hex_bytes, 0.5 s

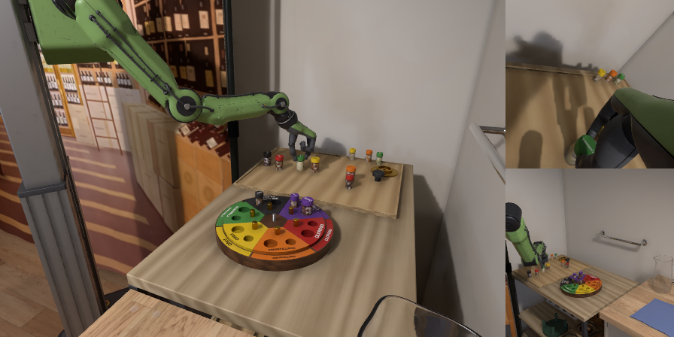R 160 385 1024, -1 100 0, 95 1 30, 13, tips 15 25 124, 15 64 125, 7 44 70, -10 40 61. Base. Camera 444, -1 38 92, 100 2 0

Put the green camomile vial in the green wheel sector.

68E69546780B824976FFF8008008008008008008028027CB80080D7DB800800800
